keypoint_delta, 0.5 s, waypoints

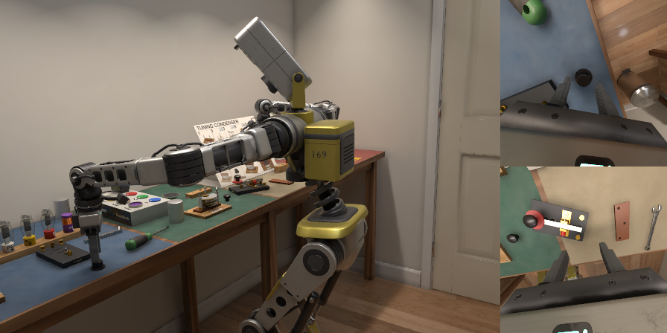R 48 363 1831, -1 100 0, 60 1 80, 58. L -426 457 1105, 0 100 1, 26 1 -97, 46. Base. Camera 501, -1 21 98, 100 4 0

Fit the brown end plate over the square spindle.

R568557590499500502501499500 L500499500
